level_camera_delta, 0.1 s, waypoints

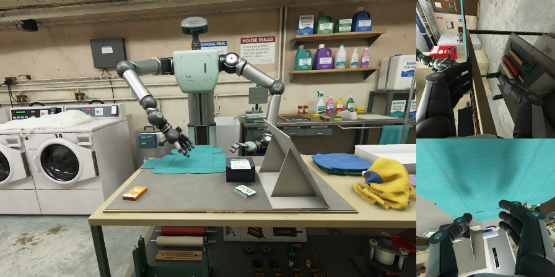R -119 318 1027, 62 78 8, 6 -15 99, 50, tips 0 -35 145, 23 33 146, 0 33 146, -23 33 146. L 150 418 1230, -92 28 -27, 28 96 2, 50, tips 0 35 145, 23 -33 146, 0 -33 146, -23 -33 146. Base. Camera 1222, -1 24 97, 100 4 0

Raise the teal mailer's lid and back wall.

R500500500t500501500i500500500m500500500r500500500 L480553494498474521501t500500500i500500500m500500500r500500500 B499500500
